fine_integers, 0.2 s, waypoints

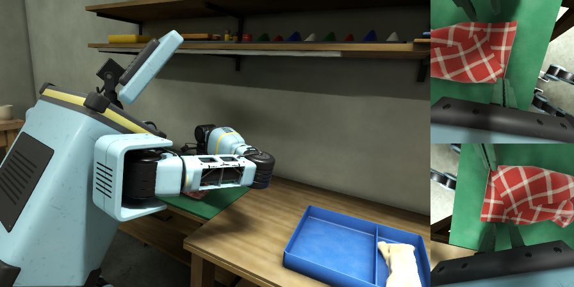R 478 -76 58, 1 5 -100, 77 64 4, 26. L 406 25 22, 22 -26 -94, -97 -20 -17, 2. Base. Camera -281 -788 513, 73 63 -27, 66 -75 5
47818,-7592,5844,-13209,-28291,-806,2606,40552,2459,2207,23263,-19482,5274,196,0,0,0

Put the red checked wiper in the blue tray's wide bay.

49527,-6171,5344,-11845,-29326,-873,2606,40552,2459,2208,23264,-19477,5280,0,5,2,0
